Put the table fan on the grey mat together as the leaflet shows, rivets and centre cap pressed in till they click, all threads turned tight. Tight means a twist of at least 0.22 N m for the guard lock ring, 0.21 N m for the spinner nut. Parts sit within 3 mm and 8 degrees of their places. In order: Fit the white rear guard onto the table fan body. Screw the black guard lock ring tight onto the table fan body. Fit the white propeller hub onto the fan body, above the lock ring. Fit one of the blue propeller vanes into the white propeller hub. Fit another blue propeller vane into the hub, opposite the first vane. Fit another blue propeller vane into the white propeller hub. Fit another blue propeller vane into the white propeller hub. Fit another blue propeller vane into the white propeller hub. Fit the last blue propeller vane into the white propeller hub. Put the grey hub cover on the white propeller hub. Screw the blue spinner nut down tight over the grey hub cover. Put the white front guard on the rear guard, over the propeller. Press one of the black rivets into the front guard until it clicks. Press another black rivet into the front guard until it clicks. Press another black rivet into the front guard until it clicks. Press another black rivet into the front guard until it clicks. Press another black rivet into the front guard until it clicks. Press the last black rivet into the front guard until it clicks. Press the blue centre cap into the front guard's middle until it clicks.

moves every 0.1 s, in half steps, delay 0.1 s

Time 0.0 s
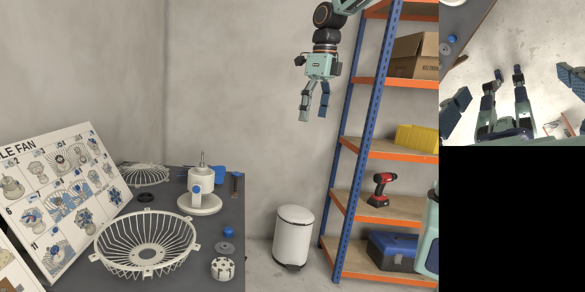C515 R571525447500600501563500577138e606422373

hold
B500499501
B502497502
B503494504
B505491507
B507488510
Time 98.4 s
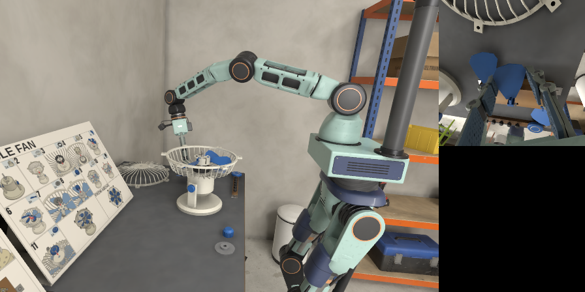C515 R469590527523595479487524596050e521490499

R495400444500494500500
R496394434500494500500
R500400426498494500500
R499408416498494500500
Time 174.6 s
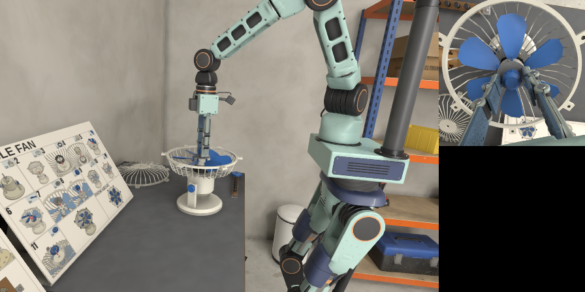C515 R489559464500600500534500406039e560441442

R500498500500434500500
R500498500500444500500
R500498500498464500500
R500500500500480500500
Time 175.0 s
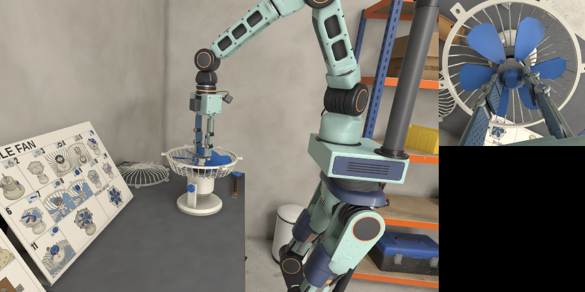C515 R489558463500600500568500427039e560439446

R500500500500494500461
hold
hold
R500500500
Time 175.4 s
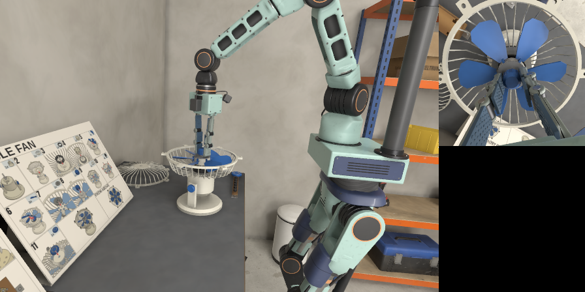C515 R489558464500600500572500431029e560438447

R500500500500502500500
R500502500500514500500
R500502500500532500500
R500502500500554498500
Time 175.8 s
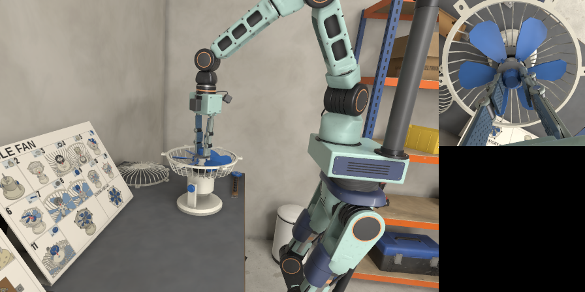C515 R489558463499600500567500426029e560439446

R502502502500570498500
R502502502500576500500
R500502500502570500500
R500502500502552500500
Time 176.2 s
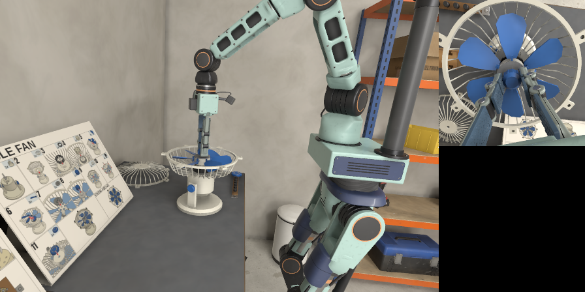C515 R489558464500600499523499403029e560441442

R500502500500534500500
R500502500500518500500
hold
hold
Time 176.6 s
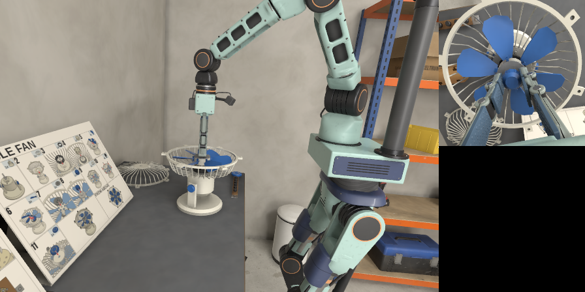C515 R489559464500600500503500400029e560442439

R500502500500502500511
hold
hold
hold
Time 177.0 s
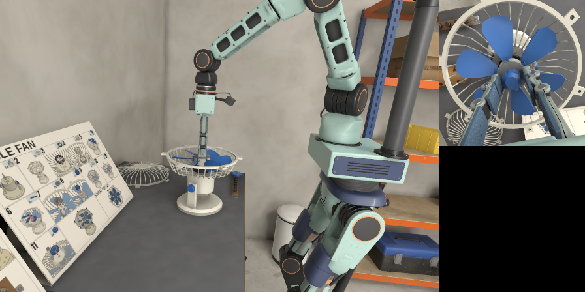C515 R489559463500600500502500400040e560442439

R500496500
R500486500
R498472502
R498450504500496500500
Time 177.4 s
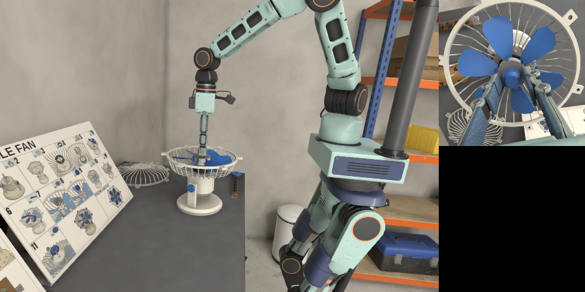C515 R489557464500600500502500400040e560442439

R494432508500488500488
R489422521500468500500
R482420535500448498500
R475430548500428498500
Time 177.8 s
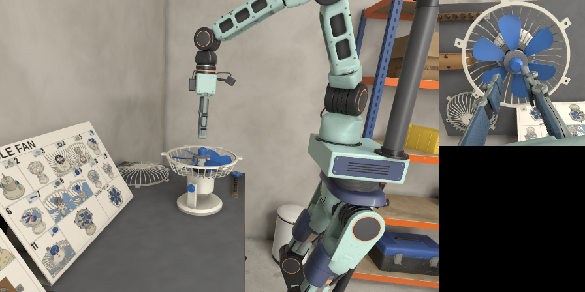C515 R488541467499600500519500402030e565437444

R467446560500414500500
R462470570498410500500
R458494577498410500500e454516541
R458516577500408500500
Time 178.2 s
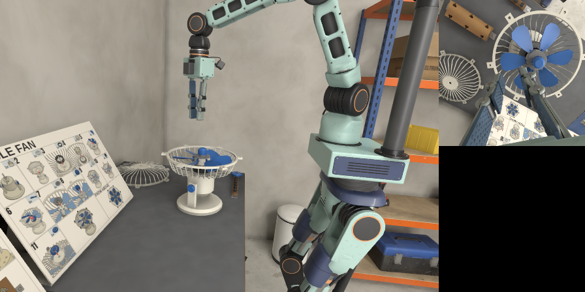C515 R480531481500600500574500433028e561435455

R460532570500408500500
R464542570500410500500
R464548570498408502500
R466552564498408502500
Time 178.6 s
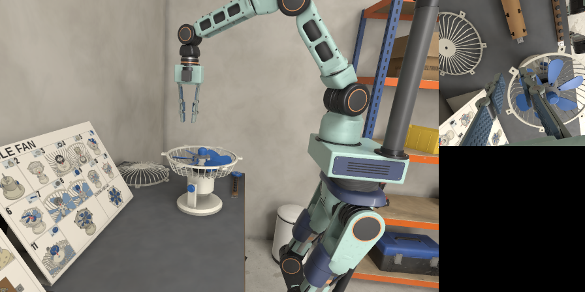C515 R472539497501600500600499496028e550441464

R468556562500408502500
R467558558500410502500
R467558560498410502500
R469562560498408502500
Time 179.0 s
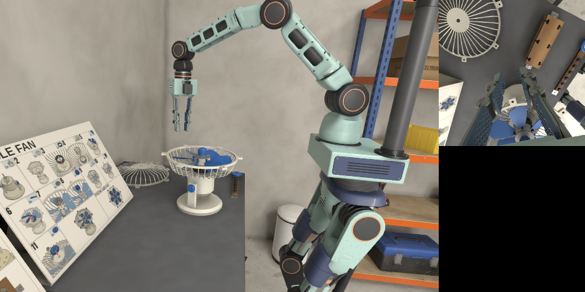C515 R464551511501600500578499562028e540449476

R469562558500408502500
R469562556500408502500
R469564556498408502500
R471566556498408502500
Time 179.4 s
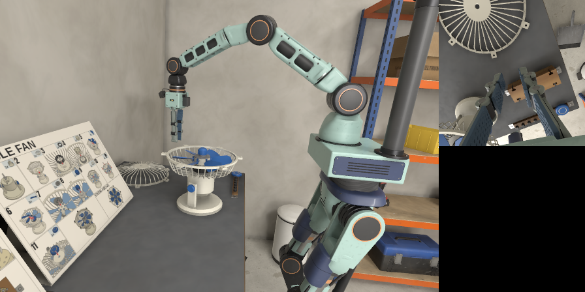C515 R458565524501600500520500598028e532460490

R471568556500408502500
R469570556500414504500
R469574556500422504500
R475574548500444502500
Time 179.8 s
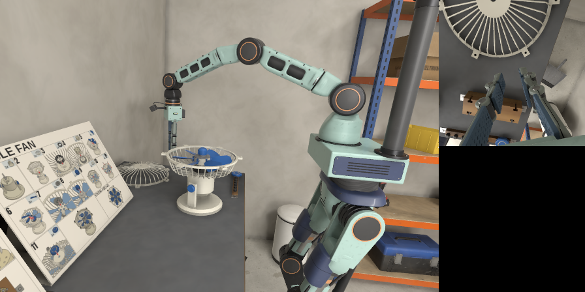C515 R451580536501600500455501589028e527477503

R480568535500468502500
R487552519500486502500
R494536506
R498518500
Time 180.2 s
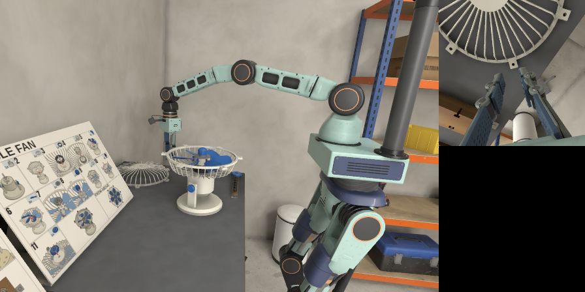C515 R448593543501600499436501577028e524495510

R500504500
hold
hold
R496512502
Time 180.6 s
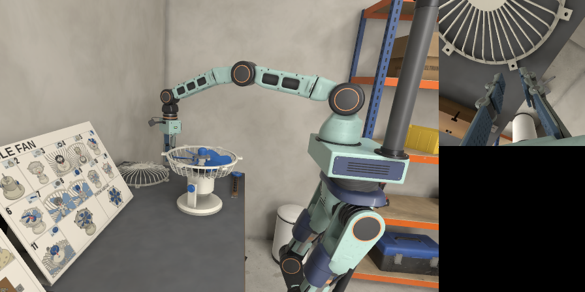C515 R448595543500600499437500577028e524496510

R492526504502498500500
R494538502
R498540500
R500532500
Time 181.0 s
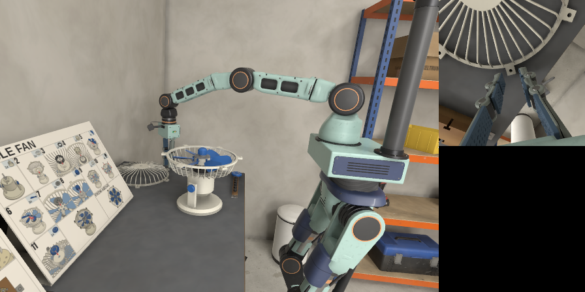C515 R447601543500600500436500577028e523502510

R498520500
R498510500
hold
R500504500498500500472
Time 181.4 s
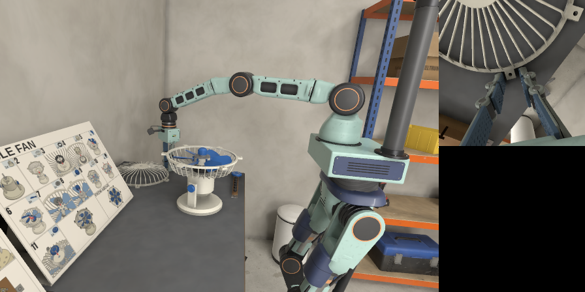C515 R447604544500600500436500577028e523506510

hold
R500504498500500500500
R502502498
hold
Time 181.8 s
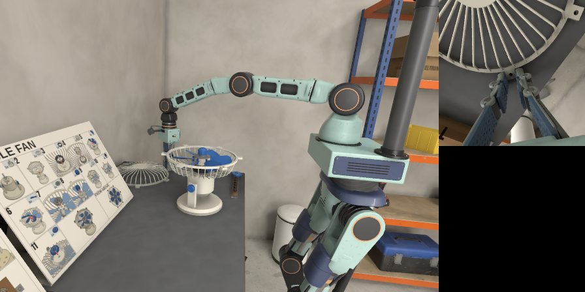C515 R446604544500600500436500577016e523506510

hold
R500488498
R500472500
R500448500
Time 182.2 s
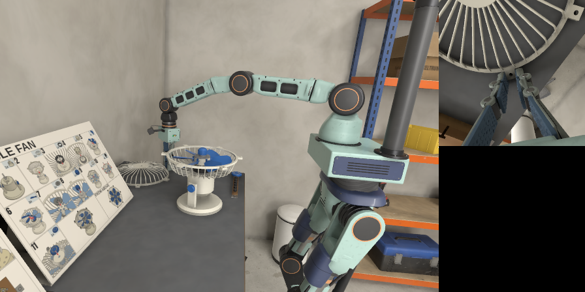C515 R447603543500600500436500577016e523505510

R502432498
R504412494
R509404487
R515402479e515416479
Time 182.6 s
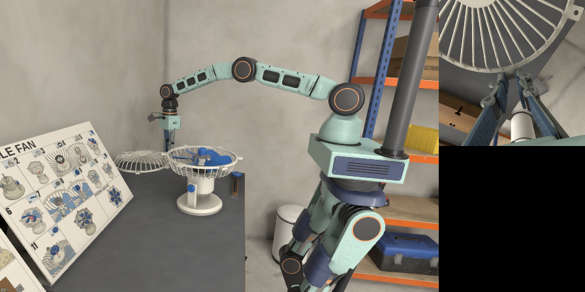C515 R447587543499600501436499577016e524493509

R520404473e520412473
R530408464
R538414460
R545420453
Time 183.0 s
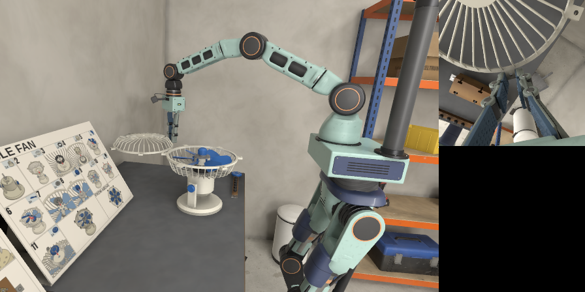C515 R453566536499600501436499577016e529472503

R551430449498498498500
R561440444498494498500
R569454442498490498500
R575466442498482498500
